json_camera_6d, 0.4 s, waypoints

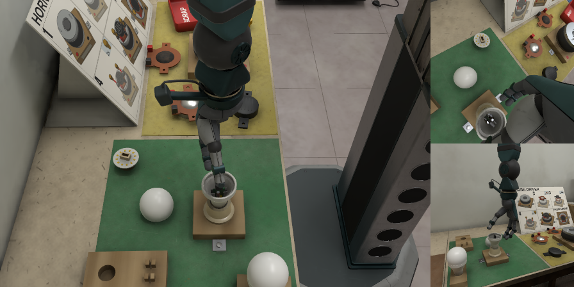R 0 43 767, 10 97 24, -13 -23 96, 76, tips 15 1 125, 22 92 126, 4 92 125. Camera 736, 0 -64 -77
{"arm": {"position": [0.000, 0.043, 0.767], "rotation": [-0.986, 0.131, -0.105, -0.132, -0.226, 0.965], "gripper": 0.076, "thumb": [0.015, 0.001, 0.125], "index": [0.022, 0.092, 0.126], "middle": [0.004, 0.092, 0.125]}}

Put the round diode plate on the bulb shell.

{"arm": {"position": [-0.002, 0.025, 0.763], "rotation": [-0.990, 0.111, -0.090, -0.114, -0.228, 0.967], "gripper": 0.076, "thumb": [0.015, 0.001, 0.125], "index": [0.022, 0.092, 0.126], "middle": [0.004, 0.092, 0.126]}}
